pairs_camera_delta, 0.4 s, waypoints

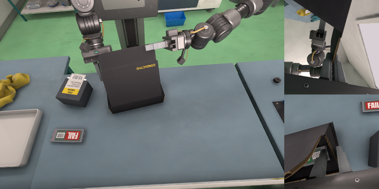R -156 -74 588, 18 89 42, -98 21 -3, 22. L 22 -176 517, -97 22 -6, 15 40 -91, 2. Base. Camera 614, -5 -48 -88

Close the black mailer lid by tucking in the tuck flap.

R: position x=-2 y=-13 z=-5 rotation rx=-0.1 ry=+0.0 rz=-0.1 | L: position x=+0 y=+0 z=+1 grip=-2 | base forward=+0 left=+0 turn_left=+0.0
